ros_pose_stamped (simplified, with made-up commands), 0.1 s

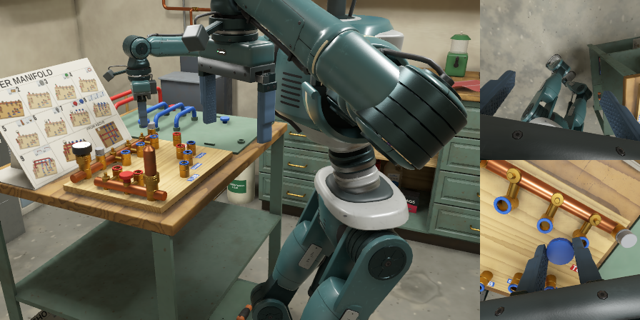R 466 -369 986, 0 1 -100, 16 -99 -1, 32. L 270 309 1186, 0 1 -100, 58 -82 0, 110. Base. Camera 340 953 1399, -11 -92 -39, -99 12 0
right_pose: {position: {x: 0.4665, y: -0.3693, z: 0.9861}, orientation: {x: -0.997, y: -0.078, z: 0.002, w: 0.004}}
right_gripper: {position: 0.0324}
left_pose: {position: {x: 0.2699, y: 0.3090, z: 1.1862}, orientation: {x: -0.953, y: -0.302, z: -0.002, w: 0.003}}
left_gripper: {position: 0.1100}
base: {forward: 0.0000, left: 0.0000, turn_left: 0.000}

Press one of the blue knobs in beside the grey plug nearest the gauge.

right_pose: {position: {x: 0.5112, y: -0.3391, z: 0.9791}, orientation: {x: -0.996, y: -0.085, z: 0.001, w: 0.001}}
right_gripper: {position: 0.0223}
left_pose: {position: {x: 0.2699, y: 0.3092, z: 1.1862}, orientation: {x: -0.953, y: -0.302, z: -0.002, w: 0.002}}
base: {forward: -0.0001, left: 0.0002, turn_left: 0.000}
